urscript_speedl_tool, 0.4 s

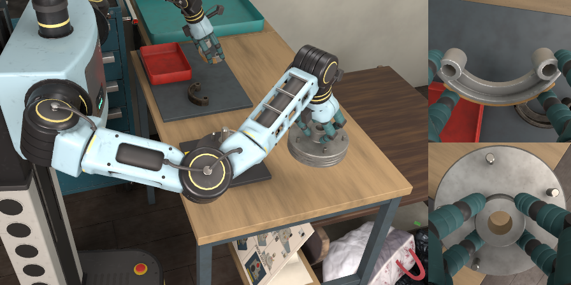R 255 680 856, 24 93 28, 76 0 -65, 23, tips 19 -19 130, 19 20 131, -19 20 130, -19 -20 130. L -2 754 1348, 31 93 22, 44 7 -90, 92, tips 20 53 131, 19 -55 132, -19 -45 133, -19 43 133. Base. Camera 887, 1 65 76, 100 -2 0

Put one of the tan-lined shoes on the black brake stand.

speedl(in_tool([0.001, 0.000, 0.001, 0.00, 0.00, 0.00]), a=5) # right
rq_move(238) # right
set_thumb([0.000, 0.000, 0.000]) # right
set_index([0.000, 0.000, 0.000]) # right
set_middle([0.000, 0.000, 0.000]) # right
set_ring([0.000, 0.000, 0.000]) # right
speedl(in_tool([-0.063, 0.246, -0.071, -0.19, -0.07, 0.04]), a=5) # left
rq_move(78) # left
set_thumb([0.000, 0.000, 0.000]) # left
set_index([0.000, 0.000, 0.000]) # left
set_middle([0.000, 0.000, 0.000]) # left
set_ring([0.000, 0.000, 0.000]) # left
set_base([0.000, 0.000, 0.000])
